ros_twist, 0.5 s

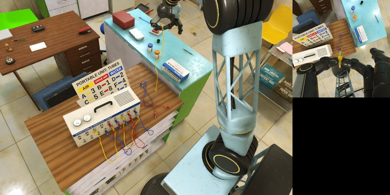R 694 -305 695, 20 -13 -97, -49 -87 1, 6, tips 0 -19 158, 30 95 177, 0 10 160, -30 94 176. Base. Camera 147 449 1303, 36 -47 -80, -70 -71 9

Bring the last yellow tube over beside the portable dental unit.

twist: {linear: {x: -0.071, y: 0.185, z: 0.027}, angular: {x: 0.01, y: 0.00, z: 0.09}}
gripper: {position: 0.000}
thumb: {thumb_x: 0.000, thumb_y: 0.000, thumb_z: 0.000}
index: {index_x: 0.000, index_y: 0.000, index_z: 0.000}
middle: {middle_x: 0.000, middle_y: 0.000, middle_z: 0.000}
ring: {ring_x: 0.000, ring_y: 0.000, ring_z: 0.000}
cmd_vel: {linear: {x: 0.000, y: 0.000}, angular: {z: 0.000}}
